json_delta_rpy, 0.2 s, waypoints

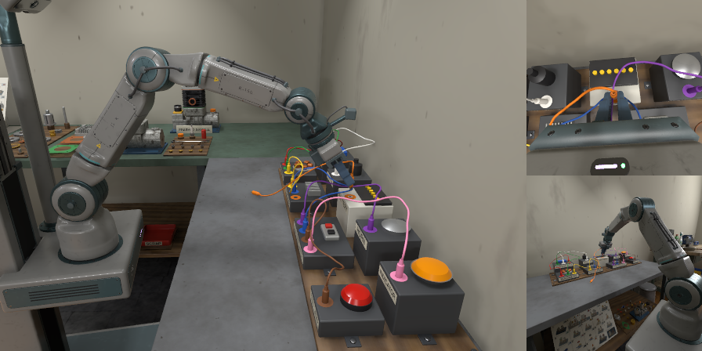R 731 -153 146, 55 -9 -83, -15 -99 1, 10. Camera 366 -942 495, 17 91 -37, 98 -19 0

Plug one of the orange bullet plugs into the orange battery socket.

{"arm": {"position": {"x": -22.0, "y": 4.8, "z": -10.3}, "grip": 0.00}}
